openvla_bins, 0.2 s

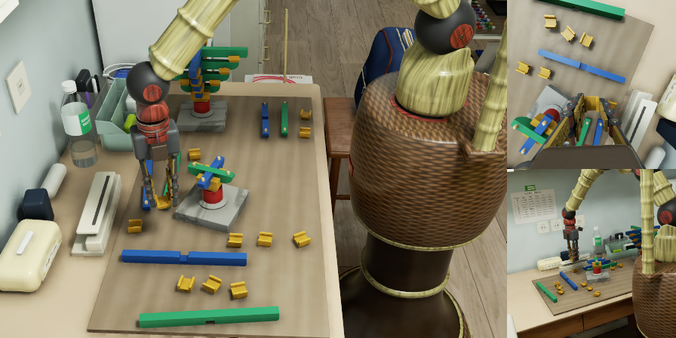R -199 59 1249, 0 80 61, -95 19 -25, 29. Camera 955, 0 -79 -61

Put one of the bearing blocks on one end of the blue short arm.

142 100 130 128 144 143 1
